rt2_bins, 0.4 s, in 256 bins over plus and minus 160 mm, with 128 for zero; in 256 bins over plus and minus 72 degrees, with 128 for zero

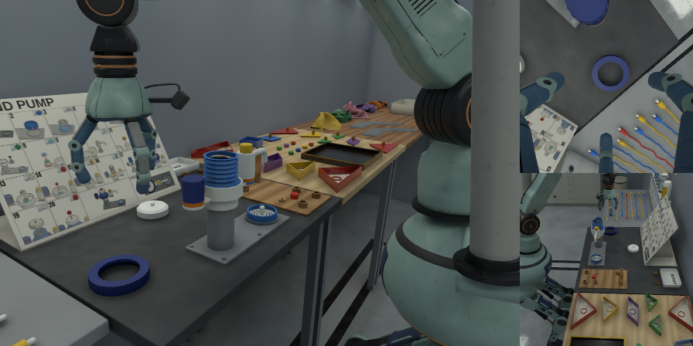R 391 344 186, -1 -1 -100, -22 98 -1, 105, tips 0 -61 147, 53 30 147, -53 30 147. Base. Camera -79 701 376, 50 -81 -31, -84 -54 4

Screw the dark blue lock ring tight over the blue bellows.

0 133 143 53 128 129 171 65 128 128 128 128 128 128 128 128 128 128 128 128
